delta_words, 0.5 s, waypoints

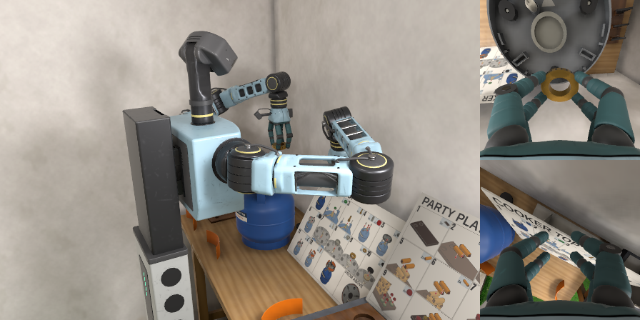R 302 474 1173, 18 96 21, 76 0 -65, 32, tips 19 -24 131, 19 24 131, -19 24 131, -19 -24 131. L 124 405 1420, 1 100 1, -26 -1 96, 39, tips 19 28 131, 19 -27 131, -19 -28 131, -19 26 131. Base. Camera 1466, -2 31 95, 100 5 0

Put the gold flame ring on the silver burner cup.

R left 1 close 1t500501500i500500500m500500500r500500500 L left 64 down 15 near 36 tipnear 1 cw 10 close 15t500490497i500516495m500517495r500484495 B500500500
